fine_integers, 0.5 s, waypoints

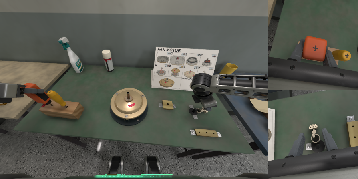R 376 -387 79, 1 -58 -81, -100 -1 -1, 44. L 382 450 189, 62 -7 -78, -11 -99 0, 42. Base. Head 0 49. Camera 118 0 496, 66 0 -75, 0 -100 0
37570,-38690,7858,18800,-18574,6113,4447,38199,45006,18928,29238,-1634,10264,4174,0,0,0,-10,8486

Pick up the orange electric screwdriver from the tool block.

37599,-38665,7869,18798,-18576,6113,4447,38191,44955,23528,29215,-1632,10227,3157,4,0,-2,-7,8458
